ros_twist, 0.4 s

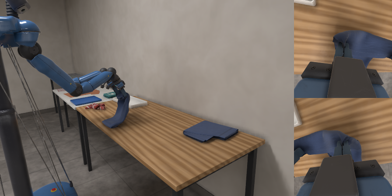R 716 -86 247, 46 4 -89, -8 -99 -8, 6. L 729 90 230, 45 -11 -89, -7 -99 9, 7. Base. Camera -13 -1607 628, 51 82 -24, 84 -54 -5

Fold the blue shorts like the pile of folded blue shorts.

right_twist: {linear: {x: -0.069, y: 0.003, z: -0.001}, angular: {x: 0.00, y: 0.00, z: 0.02}}
right_gripper: {position: 0.007}
left_twist: {linear: {x: -0.067, y: 0.005, z: 0.001}, angular: {x: 0.00, y: 0.00, z: 0.00}}
left_gripper: {position: 0.004}
cmd_vel: {linear: {x: 0.064, y: 0.000}, angular: {z: -0.004}}
